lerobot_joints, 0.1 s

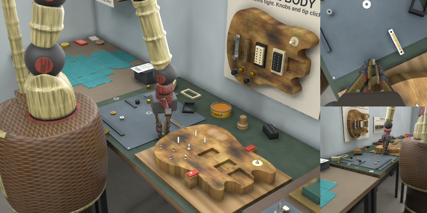R joints 15 12 47 108 36 17 -126, 425 -58 849, 4 17 -99, 97 -24 0, 10. Torso joints 287. Base. Camera -166 -1270 1695, 38 79 -47, 90 -44 -2
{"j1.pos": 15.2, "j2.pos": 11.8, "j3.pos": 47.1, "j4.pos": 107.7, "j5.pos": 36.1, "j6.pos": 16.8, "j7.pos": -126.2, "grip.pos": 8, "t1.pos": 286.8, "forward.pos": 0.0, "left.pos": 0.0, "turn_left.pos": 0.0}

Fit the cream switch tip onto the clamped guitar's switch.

{"j1.pos": 14.6, "j2.pos": 11.8, "j3.pos": 44.1, "j4.pos": 110.0, "j5.pos": 32.5, "j6.pos": 16.9, "j7.pos": -122.1, "grip.pos": 0, "t1.pos": 286.8, "forward.pos": 0.0, "left.pos": -0.2, "turn_left.pos": 0.0}
